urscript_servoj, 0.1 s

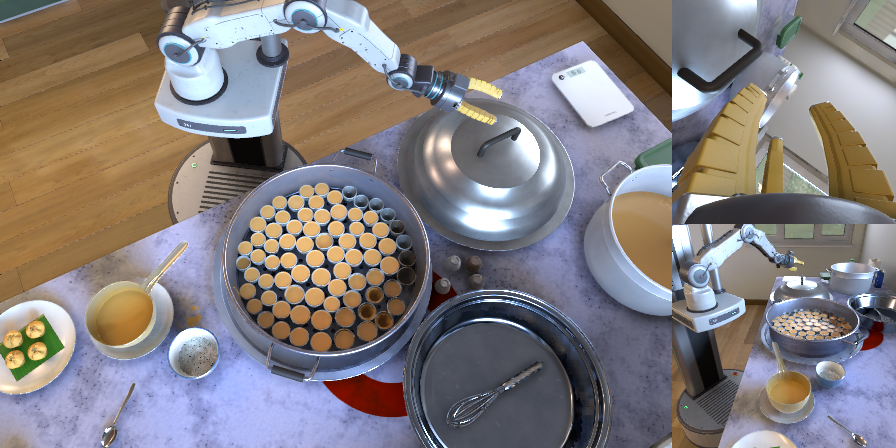R joints -87 58 76 -24 45, 102 751 274, 5 94 -33, -69 27 67, 55. Torso joints 513. Camera 947 463 1318, -42 -4 -90, -13 99 2
servoj([-1.5132, 1.0073, 1.3198, -0.4247, 0.7837])
rq_move(117)
set_torso([0.513])

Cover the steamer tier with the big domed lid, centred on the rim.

servoj([-1.5124, 0.9999, 1.3231, -0.4220, 0.7835])
rq_move(119)
set_torso([0.487])
